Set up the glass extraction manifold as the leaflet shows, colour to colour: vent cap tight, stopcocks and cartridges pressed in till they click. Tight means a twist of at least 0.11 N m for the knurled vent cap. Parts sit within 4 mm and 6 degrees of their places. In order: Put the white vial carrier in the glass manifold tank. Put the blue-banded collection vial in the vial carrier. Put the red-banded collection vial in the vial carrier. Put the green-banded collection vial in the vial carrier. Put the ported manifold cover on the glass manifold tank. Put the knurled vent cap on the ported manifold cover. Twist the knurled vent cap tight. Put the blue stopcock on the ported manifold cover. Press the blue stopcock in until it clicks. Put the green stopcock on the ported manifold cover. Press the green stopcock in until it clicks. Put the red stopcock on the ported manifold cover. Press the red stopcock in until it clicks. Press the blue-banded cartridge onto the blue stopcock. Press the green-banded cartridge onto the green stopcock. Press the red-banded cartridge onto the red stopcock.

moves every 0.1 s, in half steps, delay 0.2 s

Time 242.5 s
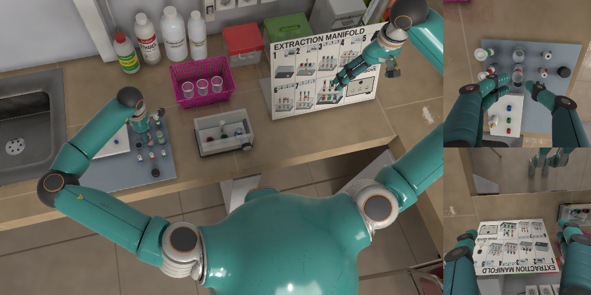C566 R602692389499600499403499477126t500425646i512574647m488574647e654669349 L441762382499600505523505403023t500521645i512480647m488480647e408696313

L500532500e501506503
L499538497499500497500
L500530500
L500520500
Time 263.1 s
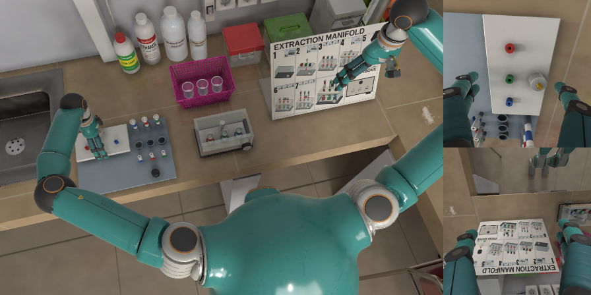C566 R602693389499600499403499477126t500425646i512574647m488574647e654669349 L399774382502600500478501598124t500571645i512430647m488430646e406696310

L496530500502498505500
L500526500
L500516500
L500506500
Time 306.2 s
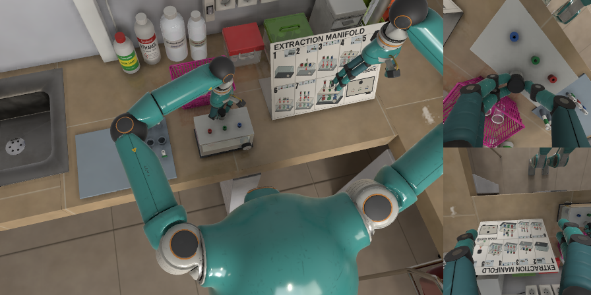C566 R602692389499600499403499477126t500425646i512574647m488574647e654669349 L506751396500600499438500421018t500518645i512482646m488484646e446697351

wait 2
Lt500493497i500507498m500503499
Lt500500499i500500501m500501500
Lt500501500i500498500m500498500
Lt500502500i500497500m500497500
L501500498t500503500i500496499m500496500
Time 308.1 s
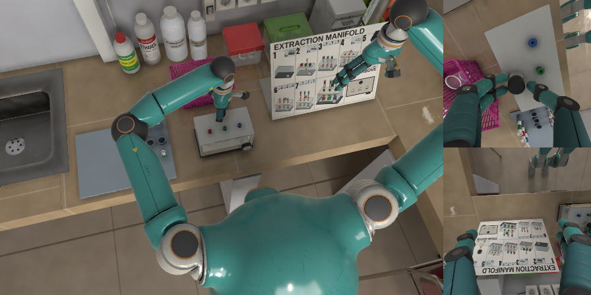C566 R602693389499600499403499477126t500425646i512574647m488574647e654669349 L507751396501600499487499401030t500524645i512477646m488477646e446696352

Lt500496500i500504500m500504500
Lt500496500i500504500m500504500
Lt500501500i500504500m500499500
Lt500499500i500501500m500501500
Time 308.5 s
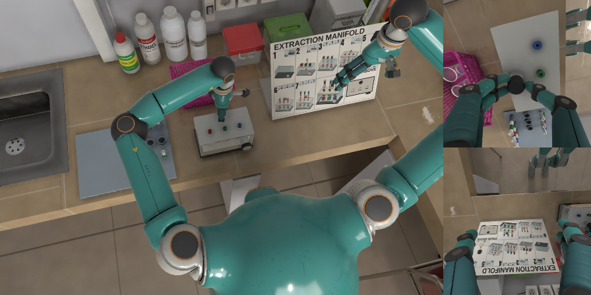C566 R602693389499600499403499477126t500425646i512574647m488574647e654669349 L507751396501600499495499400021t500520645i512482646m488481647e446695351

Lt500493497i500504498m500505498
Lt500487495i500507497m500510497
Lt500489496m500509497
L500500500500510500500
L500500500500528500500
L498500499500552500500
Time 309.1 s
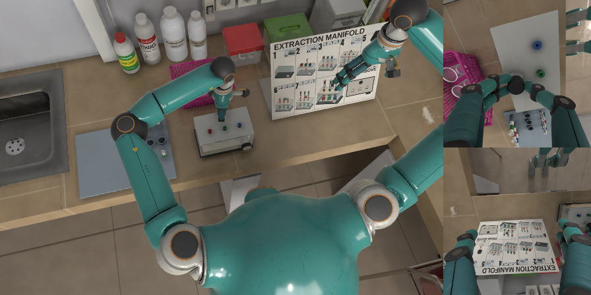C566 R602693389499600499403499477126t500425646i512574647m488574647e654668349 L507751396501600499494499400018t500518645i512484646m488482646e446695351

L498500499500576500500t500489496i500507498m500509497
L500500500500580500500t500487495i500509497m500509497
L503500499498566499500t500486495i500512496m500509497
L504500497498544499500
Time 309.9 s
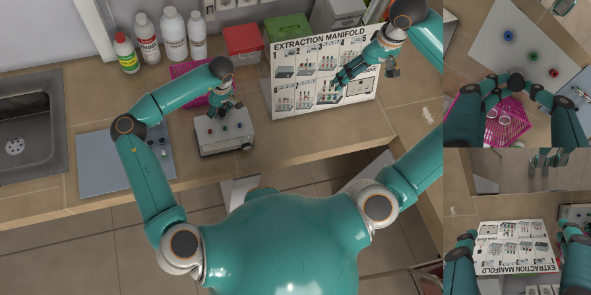C566 R602693389499600499403499477126t500425646i512574647m488574647e654668349 L505751396500600500432500427016t500518645i512481646m488487645e445696351

Lt500497499i500504499m500501500
Lt500501500i500499500m500499500
Lt500502500i500498500m500498500
Lt500503500i500497500m500497500
L504500497t500504500i500496500m500497500
Li500498500
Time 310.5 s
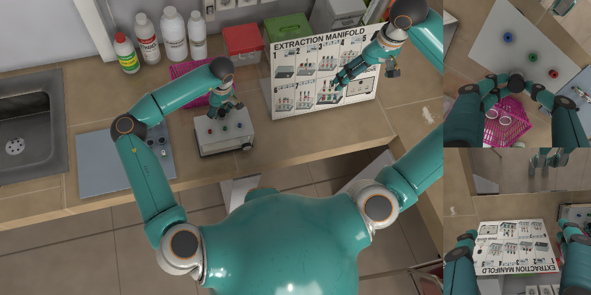C566 R602693389499600499403499477126t500425646i512574647m488574647e654668349 L506751396500600500432500427021t500520645i512479647m488484646e446696351

Lm500499499
Lm500499499
hold
L500496500
L500478500
L498462499500496500500m500501500
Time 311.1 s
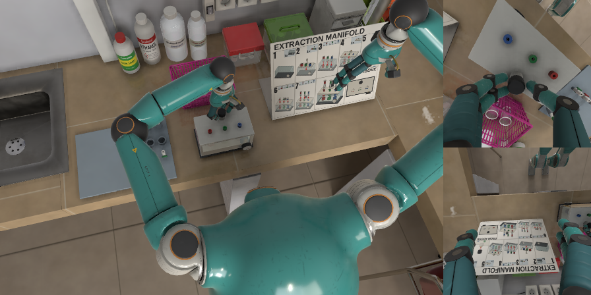C566 R602693389499600499403499477126t500425646i512574647m488574647e654668349 L506751396500600500432500427028t500524645i512477647m488481645e446696351

L488462496500482500500
L476474489497462501500m500498501
L461482484496438503500t500501500m500497501
L451490481497420501500m500496501
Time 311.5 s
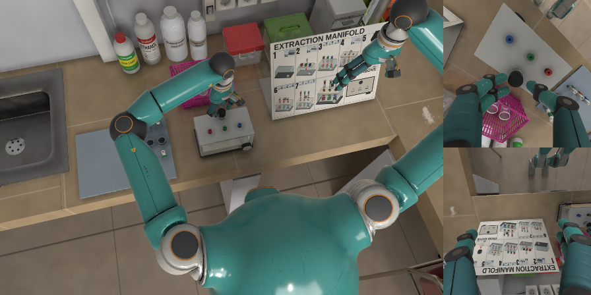C566 R602692389499600499403499477126t500425646i512574647m488574647e654668349 L505745395500600500436500423028t500524645i512477647m488481645e445693351

L446494478497410501500
L443498476496408500500e452488467
L443498476496408500500
L444500477496408500500
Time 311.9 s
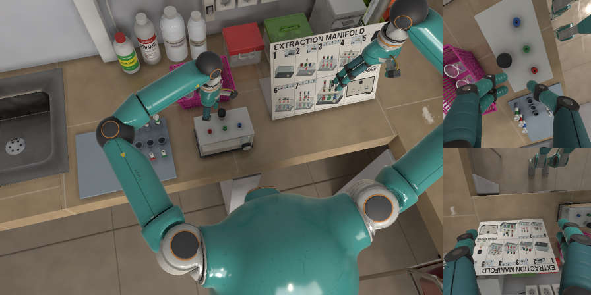C566 R602693389499600499403499477126t500425646i512574647m488574647e654668349 L496742391500600497485497401030t500524645i512477647m488478646e437691346

L445500475496408498500
L445500475496408498500
L443500476496406498500
L443500476497406496500e454490446
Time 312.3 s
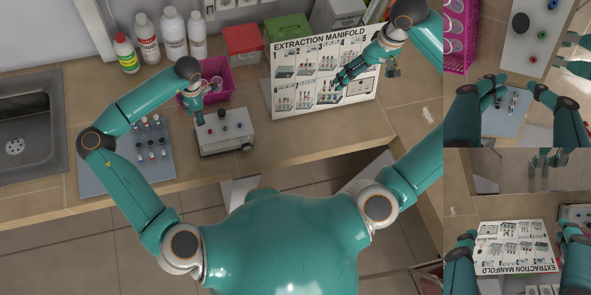C566 R602692389499600499403499477126t500425646i512574647m488574647e654669349 L484742386504600495551494414030t500524645i512477647m488477646e427690338

L445500475498408495500e455484440
L445500475497408496500
L444500474497408496500
L444502474500408496500
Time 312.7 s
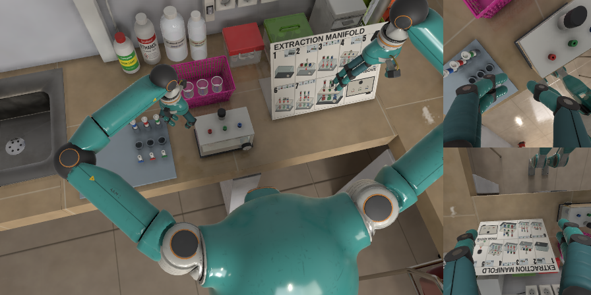C566 R602692389499600499403499477126t500425646i512574647m488574647e654669349 L472742381510600498594490466030t500524645i512477647m488477646e417688326

L445502475502408496500
L445504475502408496500
L445508475503408495500
L445514475505406496500e481488433
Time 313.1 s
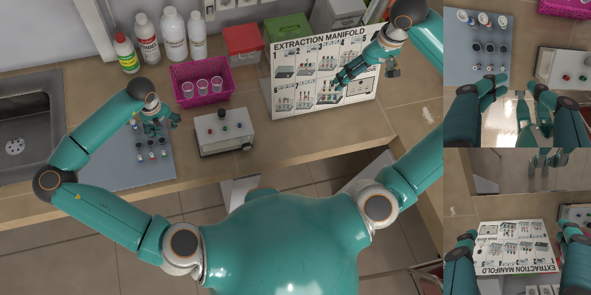C566 R602693389499600499403499477126t500425646i512574647m488574647e654669349 L460742376512599505593487533030t500524645i512477647m488477646e409686312

L445520475504406497500e485490440
L445528475504408497500e488496446
L447546476504408497500e491502454
L449562477504412500500
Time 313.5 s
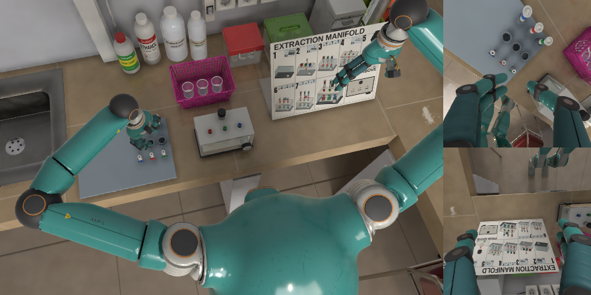C566 R602692389499600499403499477126t500425646i512574647m488574647e654669349 L448745370508599515550483585030t500524645i512477647m488477646e405684297

L458580482504428500500
L471590487503448499500
L484582491500470500500
L495562497
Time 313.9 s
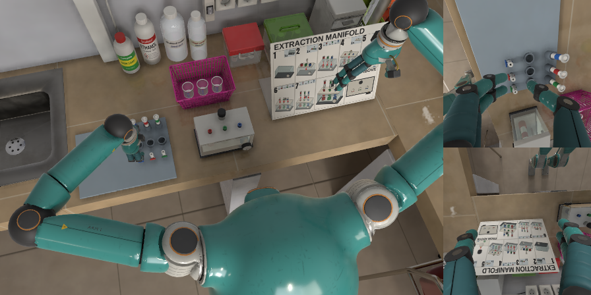C566 R602692389499600499403499477126t500425646i512574647m488574647e654669349 L437758366499598520491480598030t500524645i512477647m488477646e403686290

L498532499502498501500
L500510500
L500500500
hold
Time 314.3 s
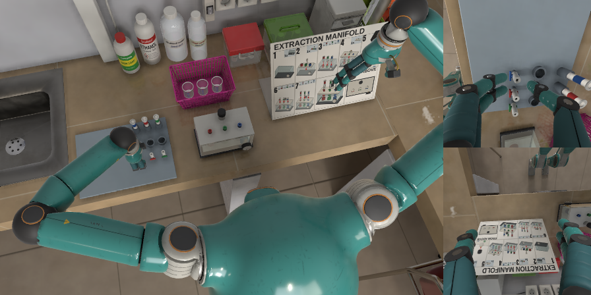C566 R602693389499600499403499477126t500425646i512574647m488574647e654669349 L435772365496598519478480596030t500524645i512477647m488477646e402690291

L500502500
L500514500
L498528499501502503500
L497534501
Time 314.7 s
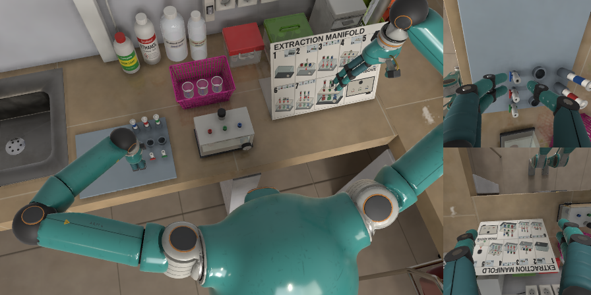C566 R602693389499600499403499477126t500425646i512574647m488574647e654669349 L435772365496598520478480595030t500524645i512477647m488477646e402690291

L500532500502500501500
L500520500
hold
hold
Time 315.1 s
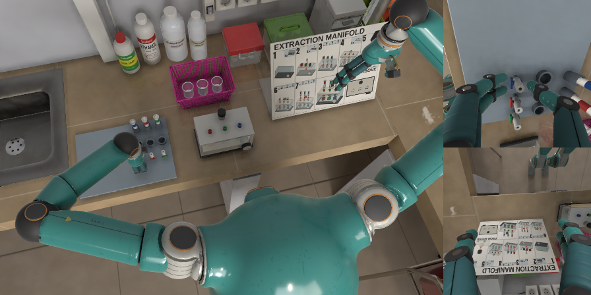C566 R602693389499600499403499477126t500425646i512574647m488574647e654669349 L434779365495598521479479595030t500524645i512477647m488477646e402692293

Lt500496500i500504500m500503501
Lt500495500i500505500m500504501
Lt500495500i500505500m500504500
Lt500495500i500505500m500506500
Lt500495500i500505500m500506500
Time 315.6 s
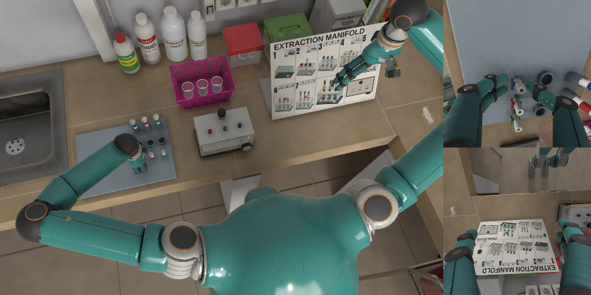C566 R602693389499600499403499477126t500425646i512574647m488574647e654669349 L434779365495598521479479595025t500522645i512479647m488479647e402693293

Lt500495500i500505500m500505500
Lt500499499i500501499m500501499
Lt500496498i500503498m500503498
Lt500493497i500505498m500505498
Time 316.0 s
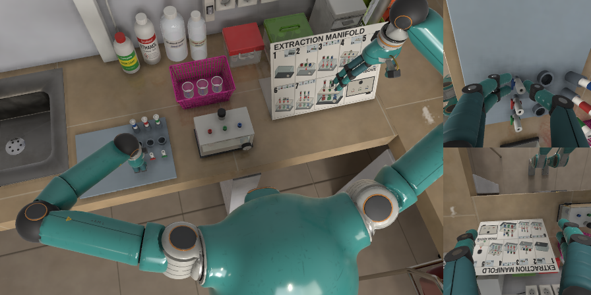C566 R602692389499600499403499477126t500425646i512574647m488574647e654669349 L434779365495598521479479595017t500518646i512484647m488483647e402693293

hold
hold
L500476500
L502450501
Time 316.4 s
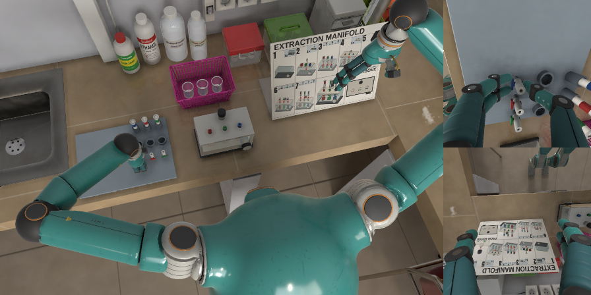C566 R602693389499600499403499477126t500425646i512574647m488574647e654669349 L434779365495598521479479595016t500517645i512484646m488483647e402693293

L504426500
L509412500e507466488
L520404504
L534408509
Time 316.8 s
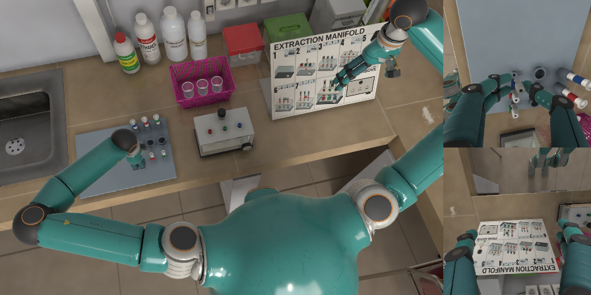C566 R602692389499600499403499477126t500425646i512574647m488574647e654669349 L435770365495598521479478595016t500517645i512484646m488483647e402690290

L554422513498500499500
L572436518
L585458523498500499500
L593478525
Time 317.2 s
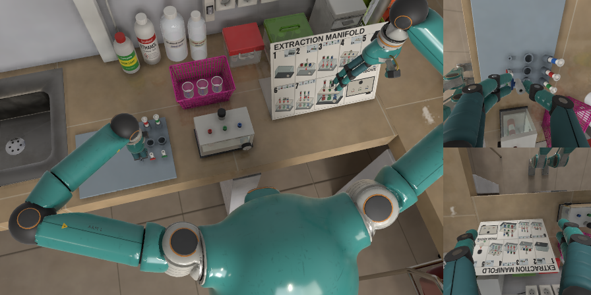C566 R602693389499600499403499477126t500425646i512574647m488574647e654669349 L442750366495598521479479595016t500517645i512484646m488483647e404684292

L598492525497500501500e536496594
L598498525498500499500e545498594
L598500525e548496587
L598502525498500499500
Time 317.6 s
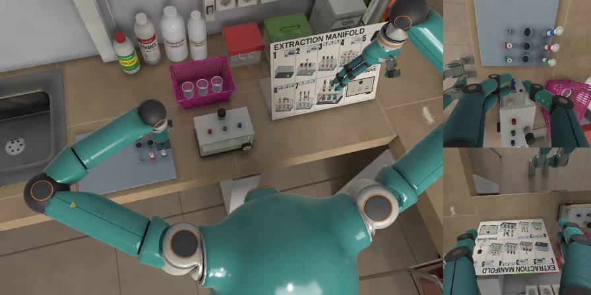C566 R602692389499600499403499477126t500425646i512574647m488574647e654669349 L462744371495598519479480596016t500517645i512484646m488483647e409684310

L599498526498500499500
L600502525
L599500526
L598500525499500497500
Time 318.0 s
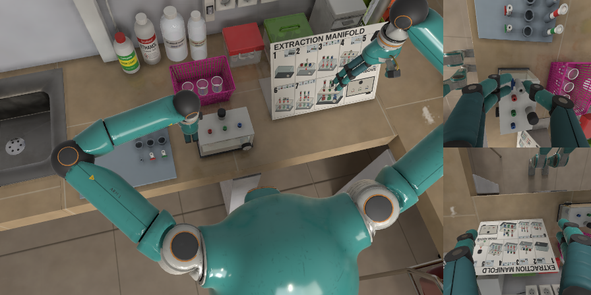C566 R602693389499600499403499477126t500425646i512574647m488574647e654668349 L483744377496598518479482596016t500517645i512484646m488483647e421683329

L599500524
L599500524e584494554
L592504522498500499500
L578508519
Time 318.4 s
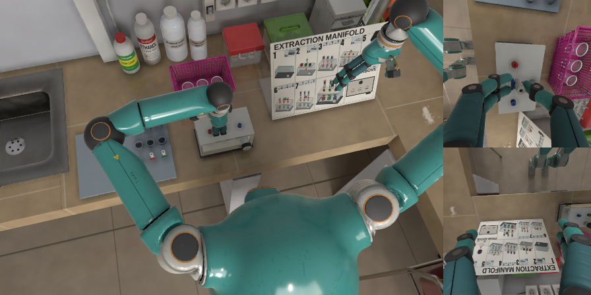C566 R602693389499600499403499477126t500425646i512574647m488574647e654668349 L504744382497599517478483596016t500517645i512484646m488483647e437684344

L552514512
L527518508
L512512504
hold
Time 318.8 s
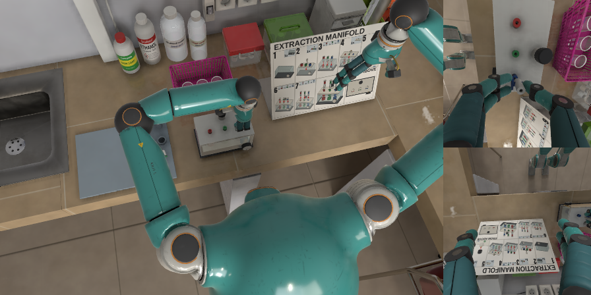C566 R602692389499600499403499477126t500425646i512574647m488574647e654669349 L521746386496599515478484596016t500517645i512484646m488483647e452685352

hold
hold
L496510498502498501500
L495520497501496503500
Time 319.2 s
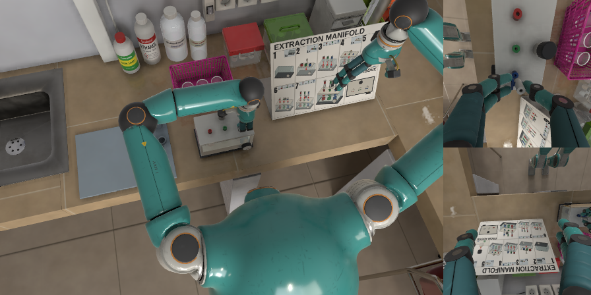C566 R602692389499600499403499477126t500425646i512574647m488574647e654669349 L523748387497599516478484596016t500517645i512484646m488483647e454686353

hold
hold
L500500500
hold
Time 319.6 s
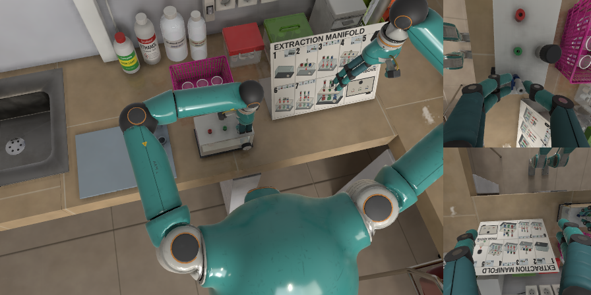C566 R602693389499600499403499477126t500425646i512574647m488574647e654669349 L522750386495599516477483596016t500517645i512484646m488483647e453687353

hold
L500504500
L500508500499500502500
L502510501
L502510501
hold
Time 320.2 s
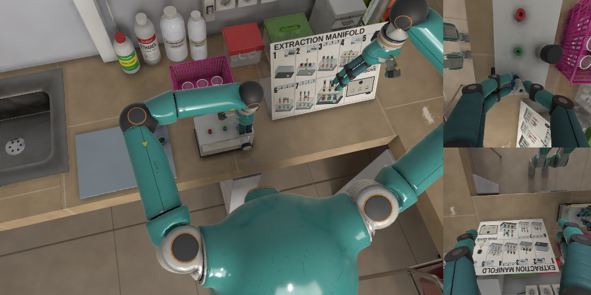C566 R602693389499600499403499477126t500425646i512574647m488574647e654669349 L522751386495599516477484596016t500517645i512484646m488483647e454687353

hold
hold
Lt500497499i500502499m500503499
L500500500t500499500i500501500m500501500
Lt500502500i500498500m500498500
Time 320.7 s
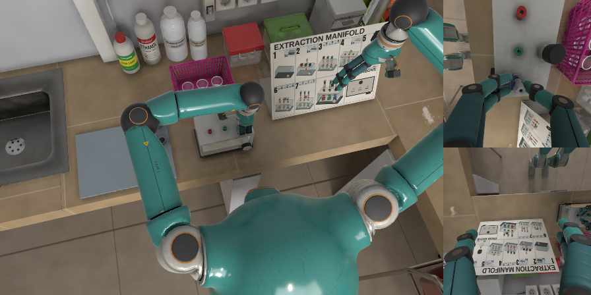C566 R602692389499600499403499477126t500425646i512574647m488574647e654669349 L522753386495599516477484596016t500517645i512484646m488483647e454688354

Lt500503500i500497500m500497500
Lt500503500i500497500m500497500
hold
hold
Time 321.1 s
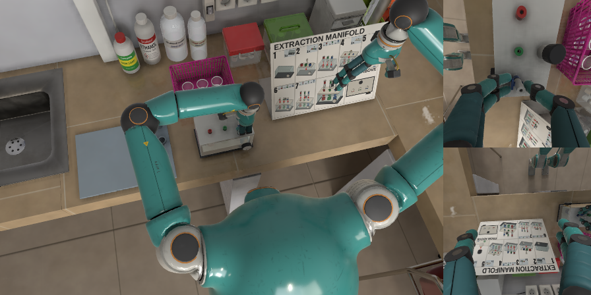C566 R602693389499600499403499477126t500425646i512574647m488574647e654669349 L522753386495599516477484596020t500519645i512482647m488482647e454688354

Lt500501500i500499500
L500490500
L501472498
L503464490
L505472478
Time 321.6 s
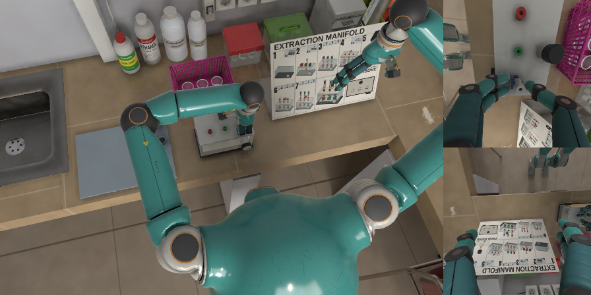C566 R602693389499600499403499477126t500425646i512574647m488574647e654669349 L522751386495599515477484596024t500521646i512480647m488480647e454687354

L505490473
L502506483
L502518492
L503522495
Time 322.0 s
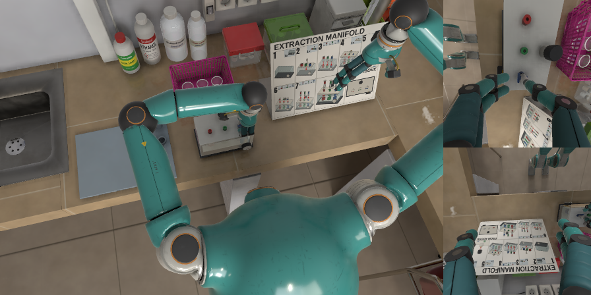C566 R602692389499600499403499477126t500425646i512574647m488574647e654669349 L523746382495599516477484596024t500521646i512480647m488480647e454684353

L501526494
L500524496
hold
Lt500497501
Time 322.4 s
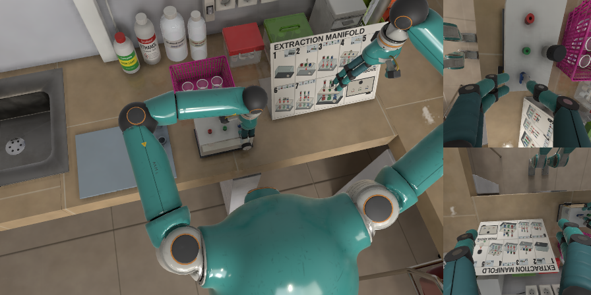C566 R602692388499600499403499477126t500425646i512574647m488574647e654669349 L523748381495598518477481595027t500524645i512480647m488480647e454685353

Lt500496501
L500514500
L499498502
L495484502t500496500
L487470500
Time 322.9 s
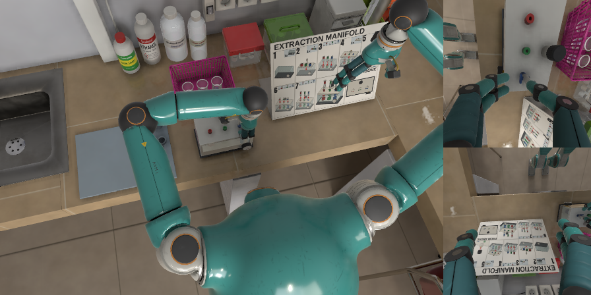C566 R602693388499600499403499477126t500425646i512574647m488574647e654669349 L523747381494598518477481595026t500523646i512480647m488480647e454685353

L464468494t500500499
L433478489t500501500
L408488485500500500500t500502500e420488455
L397494481503500499500
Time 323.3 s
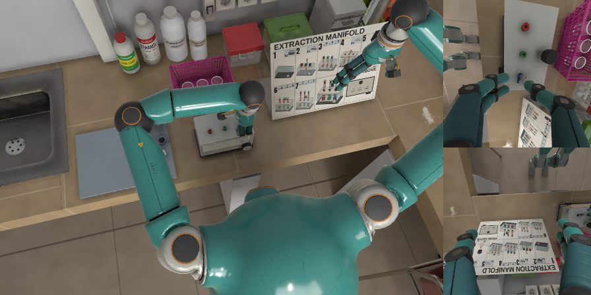C566 R602692389499600499403499477126t500425646i512574647m488574647e654669349 L520742381495599516477483596023t500520646i512480647m488480647e451682351

L395498480
L393502479502502501500
L392502481
L392506481502500501500
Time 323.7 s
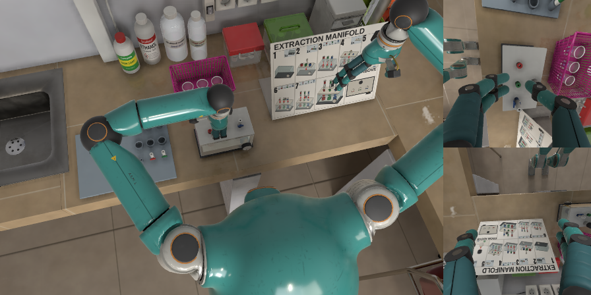C566 R602692389499600499403499477126t500425646i512574647m488574647e654668349 L499741377495598517477482596024t500521646i512480647m488480647e432681339

L396514483
L399528482502500501500
L407548482e455512423
L420566484
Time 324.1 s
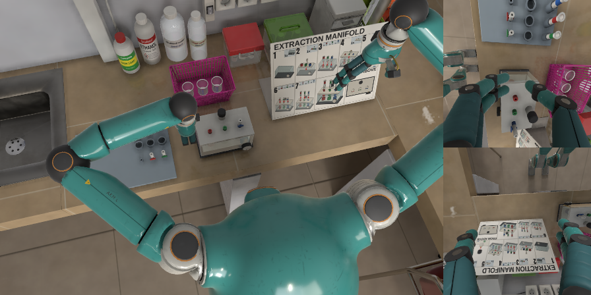C566 R602692389499600499403499477126t500425646i512574647m488574647e654668349 L476742373495598519478480595025t500522646i512480647m488480647e415683321

L439582490
L460592494502500501500
L477588497
L490572497
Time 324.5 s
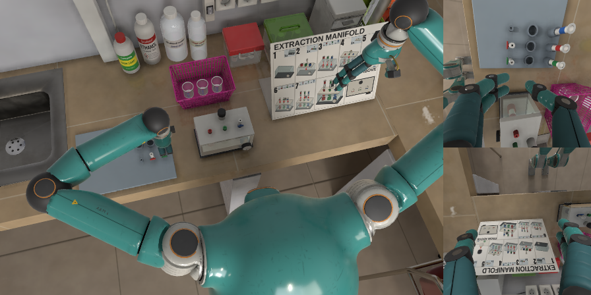C566 R602692388499600499403499477126t500425646i512574647m488574647e654669349 L458755370495598520478479595025t500522646i512480647m488480647e407688308

L498546499
L500520500
L500504500
hold
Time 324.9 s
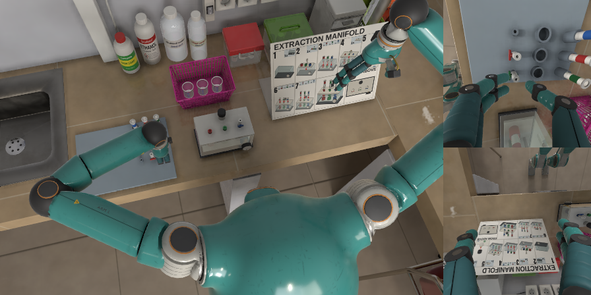C566 R602692389499600499403499477126t500425646i512574647m488574647e654669349 L455771369495598521478479595025t500522646i512480647m488480647e406694307

hold
L500516500500502500500
L499532497501504498500
L499538497
L500532500e504508509
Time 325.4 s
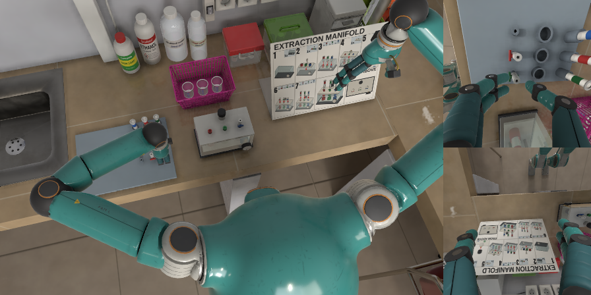C566 R602692389499600499403499477126t500425646i512574647m488574647e654669349 L455772369495598521478478595025t500522646i512480647m488480647e406695308

L500520500
hold
hold
Lt500495500i500505500m500505500
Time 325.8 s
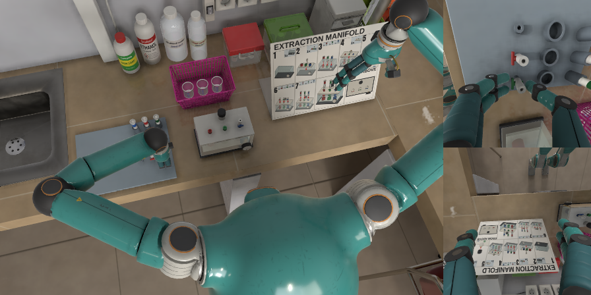C566 R602692389499600499403499477126t500425646i512574647m488574647e654669349 L455779369496598521480478595025t500522646i512480647m488480647e406697308

L500500500t500494500m500506500
Li500505500m500506500
Lt500499500m500503500
Lt500496498i500503498m500503498
